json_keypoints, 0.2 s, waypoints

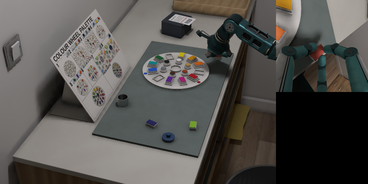R 367 -173 71, 5 -65 -76, -74 -54 41, 19, tips 0 -21 152, 11 6 149, -17 10 151. Base. Camera 104 1583 1121, 28 -76 -58, -94 -33 -3
{"arm": {"points": [360.9, -95.0, 162.0, 381.7, -162.8, 63.3, 352.9, -183.7, 79.2], "thumb": [0.0, -21.1, 151.9], "index": [10.7, 6.2, 148.7], "middle": [-17.4, 10.0, 151.4]}, "base": [0.0, 0.0, 0.000]}

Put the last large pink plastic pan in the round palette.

{"arm": {"points": [360.1, -83.2, 169.8, 383.5, -152.1, 73.7, 370.1, -166.9, 83.6], "thumb": [0.0, -13.6, 148.9], "index": [7.8, 4.2, 147.2], "middle": [-8.6, 5.1, 147.3]}, "base": [0.1, 0.0, 0.000]}
